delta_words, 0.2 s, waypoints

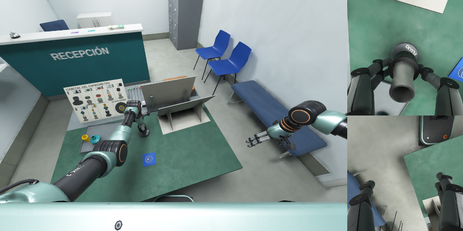R 446 546 255, 0 100 0, -100 0 0, 126, tips 0 -75 146, 12 74 147, -12 74 147. L -236 750 478, -1 100 2, 48 2 -88, 50, tips 0 33 144, 12 -35 146, -12 -34 146. Base. Head 0 52. Camera 835, 0 79 62, 100 0 0

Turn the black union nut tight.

R left 1 away 2 tipaway 0 L right 1 down 15 near 5 tipnear 1 cw 2 close 15t500467489i500528493m500528493 B500500500
